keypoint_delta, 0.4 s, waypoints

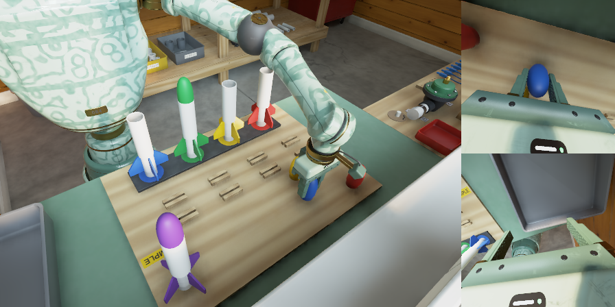R -475 371 253, 0 100 0, -90 0 -43, 110. L 204 564 433, 0 100 0, -83 1 -56, 38. Base. Camera 620, 1 71 70, 100 -1 0

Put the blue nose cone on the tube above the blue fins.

R500500500 L371411520507501505490501494 B500500500
